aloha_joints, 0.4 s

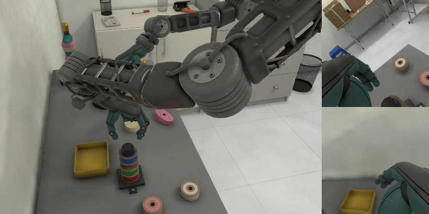R joints -36 12 -2 127 29 -41 28, 364 -158 208, 16 62 -77, 97 -25 0, 96, tips 15 -12 123, 23 106 124, 6 106 125, -10 40 66. L joints 52 11 -78 67 81 -104 -134, 413 44 174, 1 -1 -100, 98 -18 1, 50, tips 15 -15 124, 23 -79 125, 6 -79 125, -10 -40 66. Torso joints 577. Base. Camera 517 650 702, -26 -77 -58, -95 31 0
[0.908, 0.196, -1.367, 1.178, 1.405, -1.821, -2.331, 0.52, 0.015, -0.015, 0.124, 0.023, -0.079, 0.125, 0.006, -0.079, 0.125, -0.010, -0.040, 0.066, -0.620, 0.218, -0.041, 2.217, 0.508, -0.717, 0.492, 1.00, 0.015, -0.012, 0.123, 0.023, 0.106, 0.124, 0.006, 0.106, 0.125, -0.010, 0.040, 0.066, 0.577, 0.000, 0.000, 0.000]

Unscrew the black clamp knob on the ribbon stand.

[0.987, 0.104, -1.600, 1.084, 1.374, -1.802, -2.668, 0.52, 0.016, -0.015, 0.124, 0.023, -0.079, 0.125, 0.006, -0.079, 0.125, -0.010, -0.040, 0.066, -0.619, 0.219, -0.041, 2.215, 0.510, -0.717, 0.491, 1.00, 0.015, -0.012, 0.123, 0.023, 0.106, 0.124, 0.006, 0.106, 0.125, -0.010, 0.040, 0.066, 0.577, 0.000, 0.000, 0.000]
